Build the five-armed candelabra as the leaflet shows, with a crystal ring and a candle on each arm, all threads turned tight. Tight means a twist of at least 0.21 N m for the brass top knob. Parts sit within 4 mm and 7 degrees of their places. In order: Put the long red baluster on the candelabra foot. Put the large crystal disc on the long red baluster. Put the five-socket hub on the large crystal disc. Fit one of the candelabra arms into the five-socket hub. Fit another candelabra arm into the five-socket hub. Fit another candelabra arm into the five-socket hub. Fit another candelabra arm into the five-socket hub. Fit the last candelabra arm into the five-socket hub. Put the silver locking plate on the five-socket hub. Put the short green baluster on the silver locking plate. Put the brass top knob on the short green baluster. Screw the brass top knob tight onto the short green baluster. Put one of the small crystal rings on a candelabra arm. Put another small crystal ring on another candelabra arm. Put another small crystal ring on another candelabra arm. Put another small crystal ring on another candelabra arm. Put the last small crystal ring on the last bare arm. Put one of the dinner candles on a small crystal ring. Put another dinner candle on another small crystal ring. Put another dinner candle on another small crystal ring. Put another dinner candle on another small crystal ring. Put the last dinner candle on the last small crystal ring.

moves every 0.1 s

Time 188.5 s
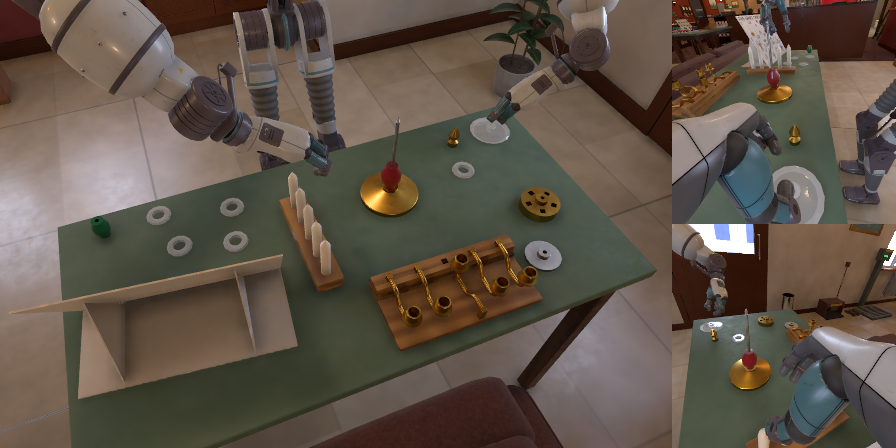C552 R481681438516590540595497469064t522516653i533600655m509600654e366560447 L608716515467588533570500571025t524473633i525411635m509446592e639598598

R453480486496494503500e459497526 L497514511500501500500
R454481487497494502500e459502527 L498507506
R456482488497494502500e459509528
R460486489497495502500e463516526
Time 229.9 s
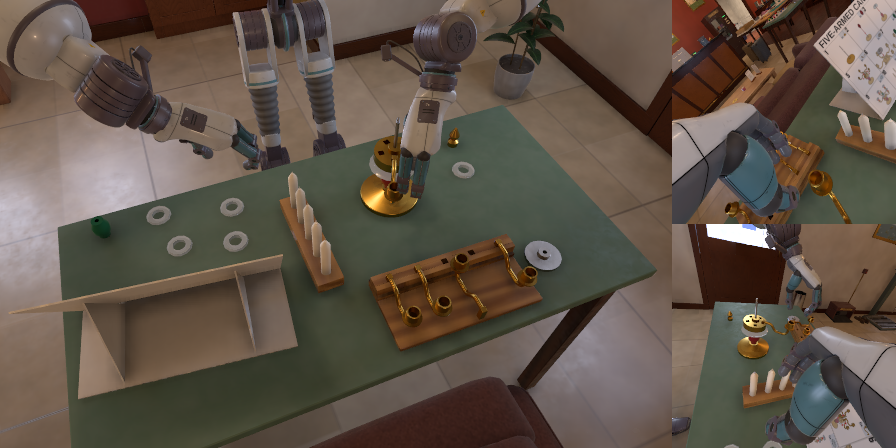C552 R450669428507594533598499482064t522516653i533600655m509600654e337568467 L541674417501600501520498598044t521474653i534410655m509410655e620578521

L539506468500509501500e499495499
L536520471500508501500e496504494
L531531475500507501500e494514491
L526539480500506501500e493521490
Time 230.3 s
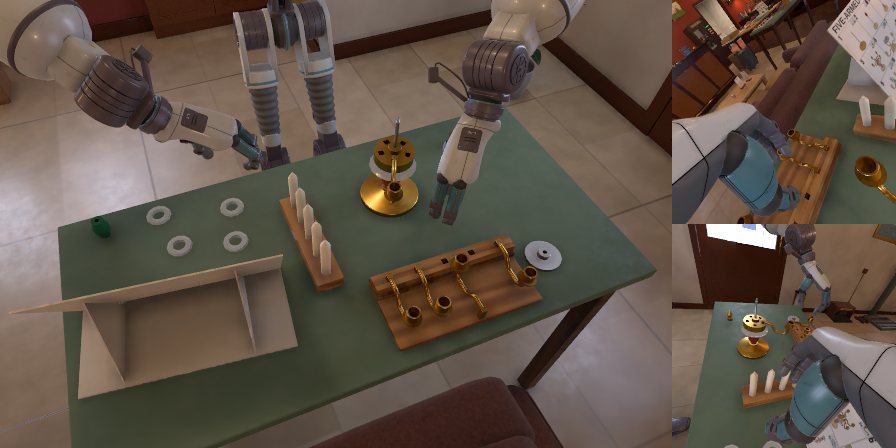C552 R450669428506594533598500482064t522516653i533600655m509600654e337568467 L556681406500600502532498595044t521474653i534410655m509410655e619579518

L523541482500506501500
L521537483499505500500
L519532486499504500500
L515525489499503500500
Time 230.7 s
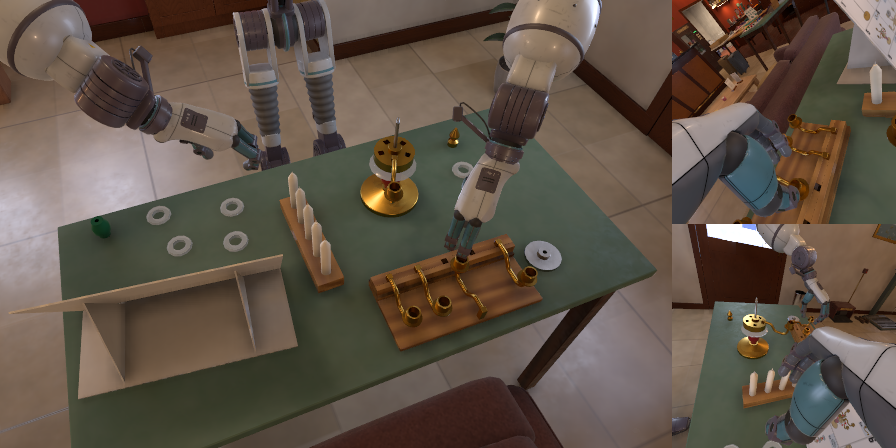C552 R450669428506594533598500482064t522516653i533600655m509600654e337568467 L565696399499600503539498592044t521474653i534410655m509410655e616590515

L510518492499502500500
L506512495
hold
hold
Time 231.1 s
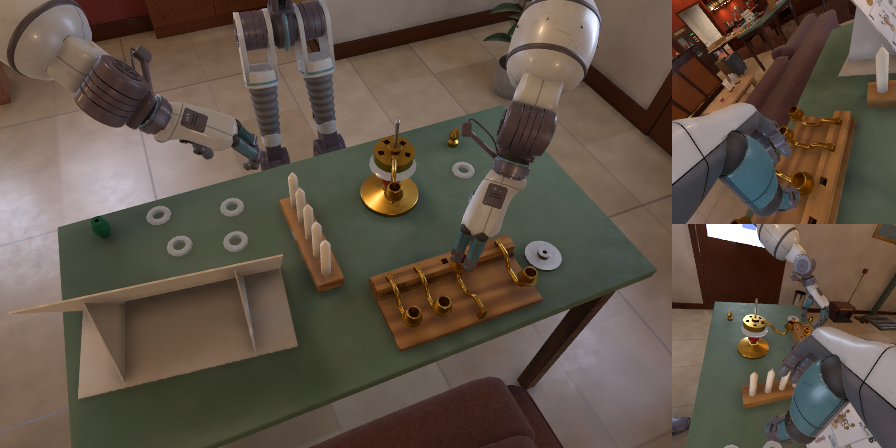C552 R450669428506594533598500482064t522516653i533600655m509600654e337568467 L568702396499600502541498591044t521474653i534410655m509410655e615596514

L500500501
hold
hold
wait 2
L500501501
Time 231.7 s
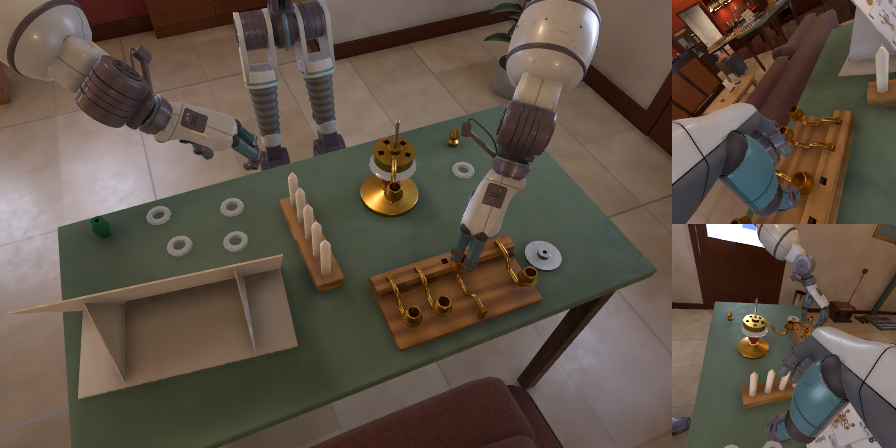C552 R450669428506594533598500482064t522516653i533600655m509600654e337568467 L568702396499600502541499591044t521474653i534410655m509410655e615596514

hold
hold
hold
L500507500501501500500e497502496
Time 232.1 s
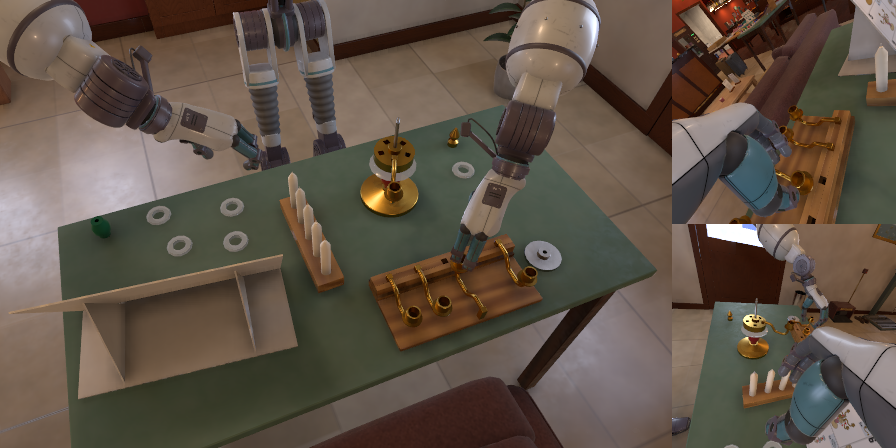C552 R450669428506594533598499482064t522516653i533600655m509600654e337568467 L568702397499600502541499591044t521474653i534410655m509410655e615596514

L499516500
L498522500
L499522499
L499518499500501500500
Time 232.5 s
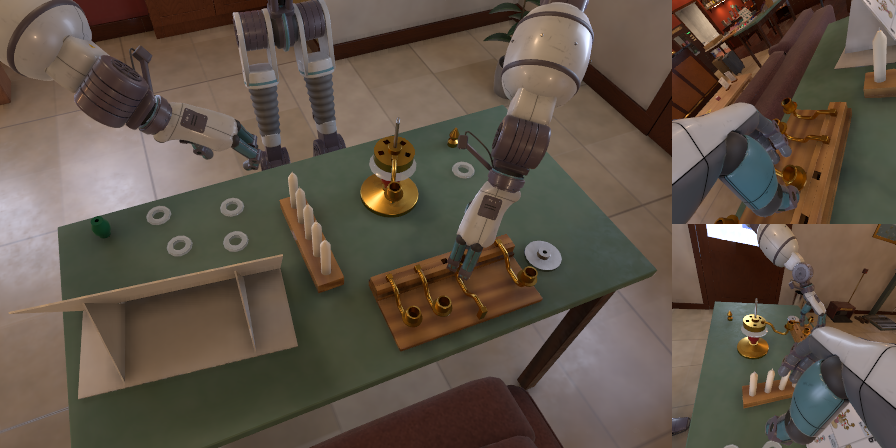C552 R450669428506594533598499482064t522516653i533600655m509600654e337568467 L567711397499600503542498591044t521474653i534410655m509410655e613600512

L499516501
L500509500
hold
hold
hold
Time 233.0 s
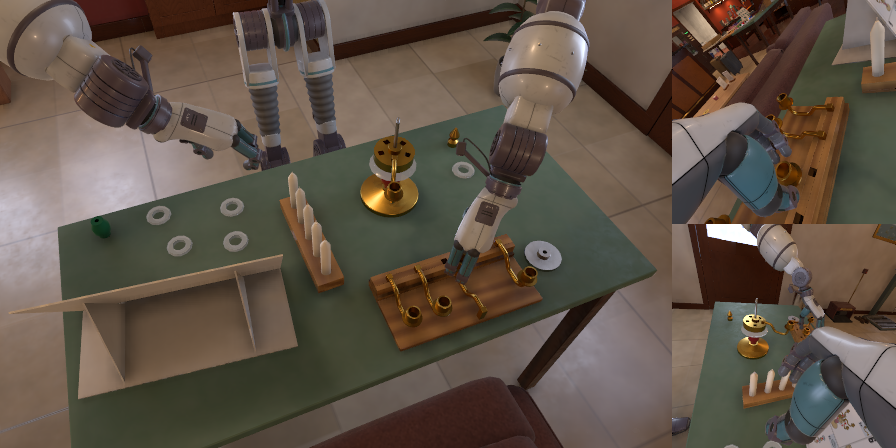C552 R450669428506594533598499482064t522516653i533600655m509600654e337568467 L567714397499600503542497591044t521474653i534410655m509410655e612604512

Lt500499500i500502500m500502500
Lt500496500i500505500m500505500
Li500505500m500505500
Lt500496500i500505500m500505500
Lt500496500i500505500m500505500
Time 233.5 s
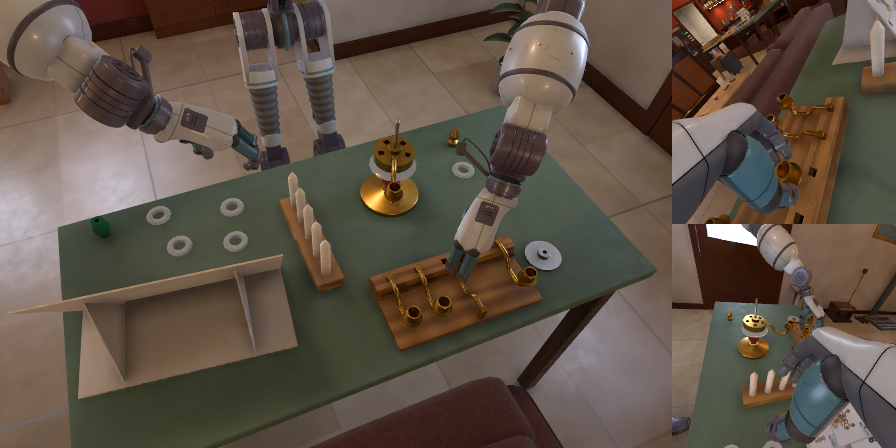C552 R450669428506594533598500482064t522516653i533600655m509600654e337568467 L567714397499600503542497591035t522471653i534415655m509415655e612604512

Lt500496500i500505500m500505500
Lt500496500i500505500m500505500
Lt500496500i500505500m500505500
Lt500496500i500505500m500505500
